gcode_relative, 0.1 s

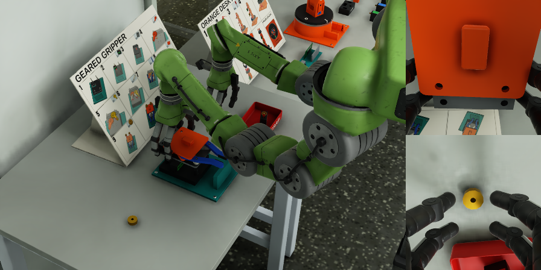R 566 -268 894, -1 0 -100, -9 -100 0, 34, tips 18 -25 146, 18 25 147, -18 25 147, -18 -25 146. L 572 0 962, -1 0 -100, 2 100 0, 89, tips 18 54 147, 18 -52 147, -18 -51 147, -18 54 147. Base. Camera -109 1068 2130, 36 -65 -67, -88 -48 0

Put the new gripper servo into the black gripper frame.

T1 G91 G1 X0.0 Y0.0 Z0.0 A0.0 B0.0 C0.0 S34.1
T2 G91 G1 X2.5 Y-5.8 Z-6.1 A0.0 B0.0 C0.0 S74.5
